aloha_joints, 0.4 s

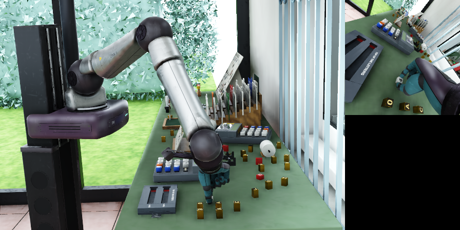R joints 29 69 -13 70 -133 -82 27, 489 -187 18, -1 16 -99, -4 99 16, 6, tips 15 30 124, 16 59 125, 7 43 71, -10 40 63, -21 39 57. Torso joints 718. Base. Camera 708 -1361 501, -25 95 -21, 97 25 -5
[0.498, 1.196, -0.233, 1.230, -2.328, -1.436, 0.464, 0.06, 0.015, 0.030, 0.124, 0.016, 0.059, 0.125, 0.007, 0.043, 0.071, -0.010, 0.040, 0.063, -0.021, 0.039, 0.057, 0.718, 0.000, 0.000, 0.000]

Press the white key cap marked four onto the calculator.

[0.496, 1.144, -0.236, 1.295, -2.301, -1.415, 0.484, 0.00, 0.016, 0.043, 0.121, 0.018, 0.049, 0.122, 0.007, 0.043, 0.067, -0.010, 0.040, 0.059, -0.021, 0.040, 0.054, 0.718, 0.000, 0.000, 0.000]
